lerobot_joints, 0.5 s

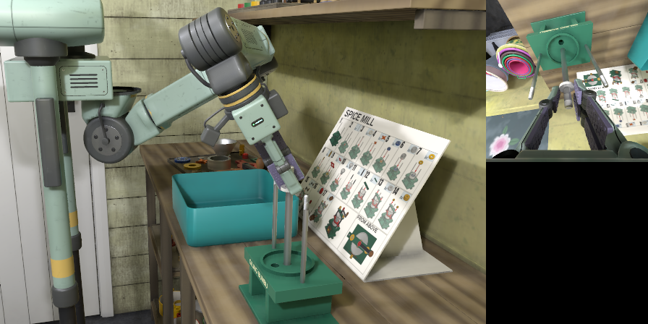R joints 19 119 81 98 -92 -109 -105, 476 -458 227, 51 0 -86, 16 98 9, 23. Torso joints 597. Base. Camera 194 -1147 448, 28 93 -25, 96 -28 1
{"j1.pos": 19.1, "j2.pos": 119.0, "j3.pos": 80.6, "j4.pos": 98.5, "j5.pos": -92.5, "j6.pos": -108.6, "j7.pos": -104.8, "grip.pos": 20, "t1.pos": 596.9, "forward.pos": 0.0, "left.pos": 0.0, "turn_left.pos": 0.0}

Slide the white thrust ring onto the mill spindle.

{"j1.pos": 19.2, "j2.pos": 112.1, "j3.pos": 88.1, "j4.pos": 106.0, "j5.pos": -86.2, "j6.pos": -102.8, "j7.pos": -112.0, "grip.pos": 12, "t1.pos": 597.8, "forward.pos": -0.1, "left.pos": 0.1, "turn_left.pos": 0.0}
